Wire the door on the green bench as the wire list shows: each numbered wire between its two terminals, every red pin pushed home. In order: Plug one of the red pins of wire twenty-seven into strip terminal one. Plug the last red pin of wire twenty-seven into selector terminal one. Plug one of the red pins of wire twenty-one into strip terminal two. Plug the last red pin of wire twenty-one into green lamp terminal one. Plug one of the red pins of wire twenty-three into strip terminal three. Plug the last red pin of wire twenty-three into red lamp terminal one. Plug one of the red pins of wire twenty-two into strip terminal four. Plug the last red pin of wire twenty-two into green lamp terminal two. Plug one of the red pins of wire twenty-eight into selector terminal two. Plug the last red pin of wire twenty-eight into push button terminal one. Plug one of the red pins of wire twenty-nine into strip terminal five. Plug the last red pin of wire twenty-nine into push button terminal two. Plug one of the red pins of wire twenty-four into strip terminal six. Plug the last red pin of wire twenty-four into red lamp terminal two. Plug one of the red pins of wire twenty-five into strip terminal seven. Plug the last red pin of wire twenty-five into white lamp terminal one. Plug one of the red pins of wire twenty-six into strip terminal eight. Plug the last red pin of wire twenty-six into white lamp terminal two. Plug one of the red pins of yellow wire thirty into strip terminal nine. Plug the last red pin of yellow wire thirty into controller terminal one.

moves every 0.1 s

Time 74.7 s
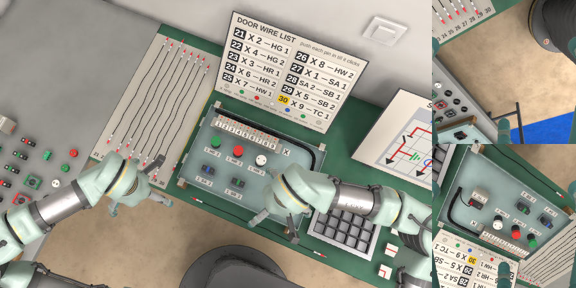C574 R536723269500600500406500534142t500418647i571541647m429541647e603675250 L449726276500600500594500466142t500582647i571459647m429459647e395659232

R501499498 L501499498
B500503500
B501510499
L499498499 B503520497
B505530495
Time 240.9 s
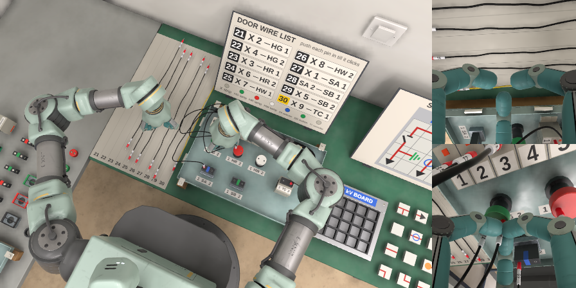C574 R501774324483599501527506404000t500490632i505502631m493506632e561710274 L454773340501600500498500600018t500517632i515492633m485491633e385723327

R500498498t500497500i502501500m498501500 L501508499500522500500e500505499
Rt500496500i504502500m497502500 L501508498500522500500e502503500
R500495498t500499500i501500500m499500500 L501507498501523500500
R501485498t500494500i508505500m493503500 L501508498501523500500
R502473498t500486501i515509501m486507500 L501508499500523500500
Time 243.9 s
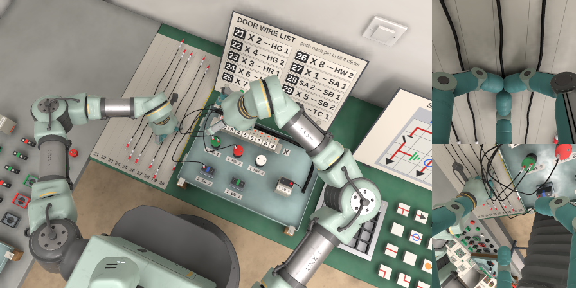C574 R502720325460591514514521403077t500453647i540523647m460523646e571688267 L455797340500600500600500509004t500508632i507495633m488493631e387725327

R493466503506506514500 Lt500495500i496503500
R495479502504503509500 Lt500495500i496503500
R497490501502502505500 Lt500496499i499501499
Lt500497498i496504497m502502499
R500499499 L499501498t500495496i494505495m505503498
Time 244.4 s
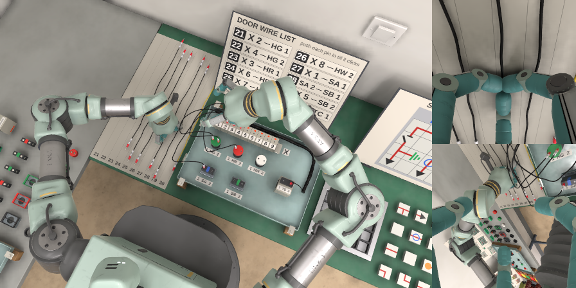C574 R500711326449583521505528404077t500453647i540523647m460523646e573689265 L455797340500600500600500508003t500505634i506495634m488492632e387725327

L499493498
L499483499500500500500m504503498
L500471500500502500500
L501463501500505500500
L502456502500508500500
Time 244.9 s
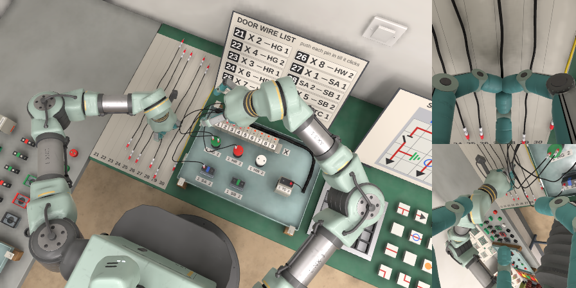C574 R500711326449583521505528404077t500453647i540523647m460523646e573690265 L455789340500600500600500506000t500505633i506494634m491494631e386720328

L503450504500511500500
L503445505500513500500e503470506
L503444506500513500500
L503446505500513500500
L503450505500512500500
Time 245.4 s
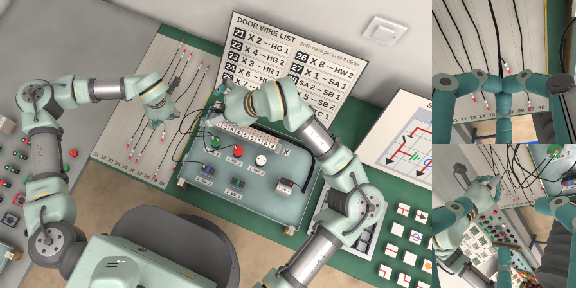C574 R500711326449583521505528404077t500453647i540523647m460523646e573690265 L456767343500600500599500488000t500505633i506494634m491494631e387706330

L503459503500510500500
L502469502500507500500
L502481501
hold
L500497499
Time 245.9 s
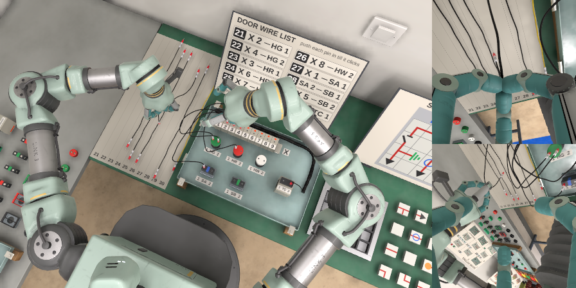C574 R500711326449583521505528404077t500453647i540523647m460523646e573690265 L457754345501600500597499478000t500505633i506494634m491494631e388698330

hold
hold
hold
hold
L500499498
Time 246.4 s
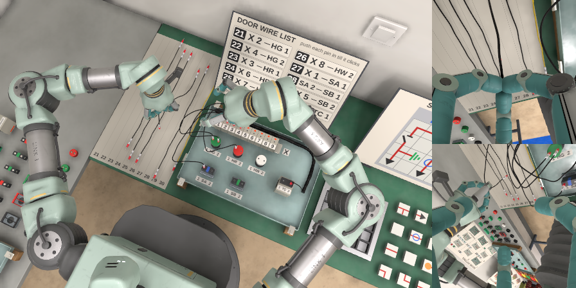C574 R500711326449583521505528404077t500453647i540523647m460523646e573690265 L457754345501600500598500478000t500505633i506494634m491494631e388698330

hold
hold
hold
hold
hold
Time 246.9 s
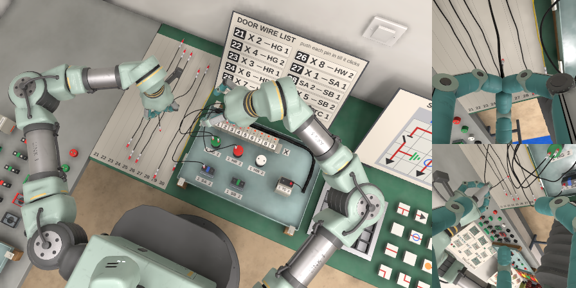C574 R500711326449583521505528404077t500453647i540523647m460523646e573690265 L457754344501600500598500478000t500505633i506494634m491494631e388698330

L501485498498500497500
L502471499496499494500
L502454500494497489500
L502445499492496487500
L503437499491496484500
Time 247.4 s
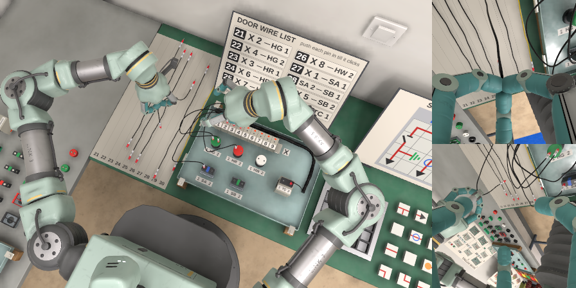C574 R500711326449583521505528404077t500453647i540523647m460523646e573690265 L458742344511599494597488481000t500505633i506494634m491494631e384694329

L504433499490496484500
L504433500490496483500
L504433499490496483500
L505433499490496483500
L506433497490496483500
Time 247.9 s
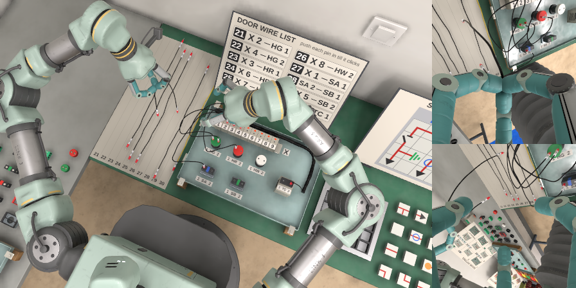C574 R500711326449583521505528404077t500453647i540523647m460523646e573690265 L460712344537591481592461491000t500505633i506494634m491494631e380687327

L508434494490496484500
L511435491490495484500
L515437488490495484500
Rt500504498i496498497m504498498 L518439485491496484500
R498499499t500510492i489494488m510494489 L522443480492496486500
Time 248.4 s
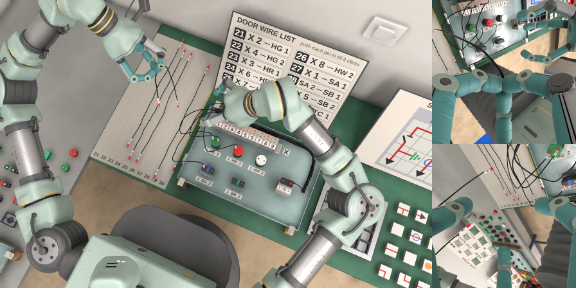C574 R500711326449583521505528404075t500454646i539523646m461523646e573690265 L466684341559575471579439504000t500505633i506494634m491494631e383681327

R496500500t500512489i490494488m511493487 L525448476492497487500
R494501501500500501500t500512489i491495490m509494490 L527454474493497488500e522498506
R494502501t500510496i494497499m506497499 L526461475494498490500
R494502501t500497503i499499498m502499499 L523467477495498491500
R494501501501500501500t500496500i499499498m501500498 L520471480496498493500
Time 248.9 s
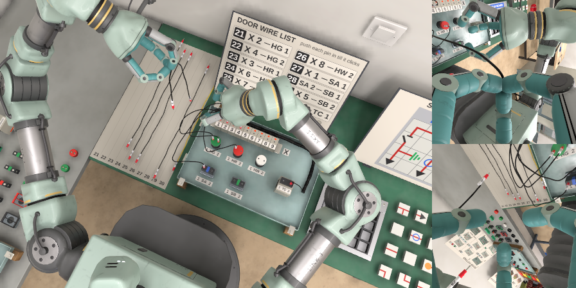C574 R498712327449583521505528404044t500470637i526515635m474515635e571690266 L477664331572561467567428514000t500505633i506494634m491494631e391678329

R493501501501501501500t500498497i500500498 L516476483496498494500
R493501501t500505495i498499498m502499498 L514480486497498495500
R493501501500501501500t500509497i489494494m511493494 L510485489498499496500
R494501501500500502500t500500501i501500500m499500500 L507489492499500497500
R494502501t500499500i503502502 L504494494499500498500
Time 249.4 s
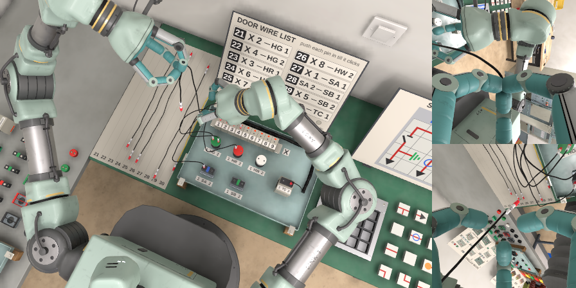C574 R495713328447582522504528404033t500472633i520512630m480511630e570692268 L483655326577554466562424519000t500505633i506494634m491494631e395677329

R494501501501500501500
R494501501501501501500
R494501501
hold
hold
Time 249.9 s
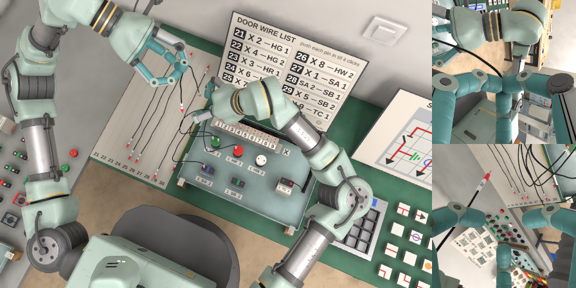C574 R492714330446581523502529404043t500470633i525515633m474515632e569693269 L483655325578553466561423520000t500505633i506494634m491494631e395677329

hold
hold
L501498498
hold
hold
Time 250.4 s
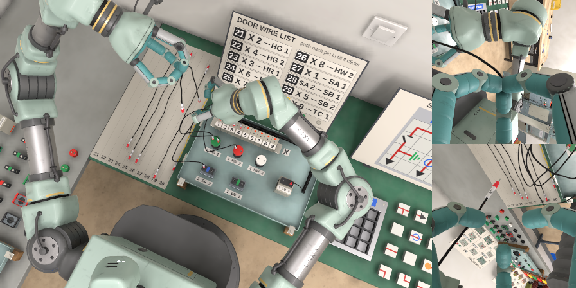C574 R492714330446581523502529404043t500470633i525515633m474515632e569693269 L483655325578553466561423520000t500505633i506494634m491494631e396677329

hold
hold
hold
hold
hold
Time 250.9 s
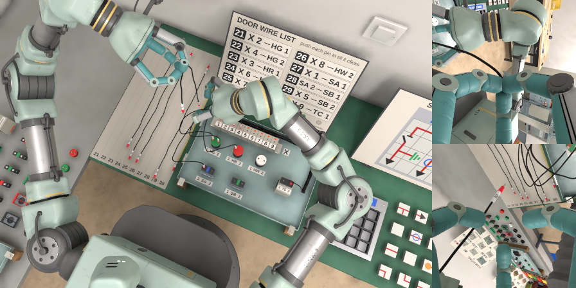C574 R492714330446581523502529404043t500470633i525515633m474515632e569693269 L483655325578553466561423520000t500505633i506494634m491494631e396677329

hold
hold
hold
hold
hold
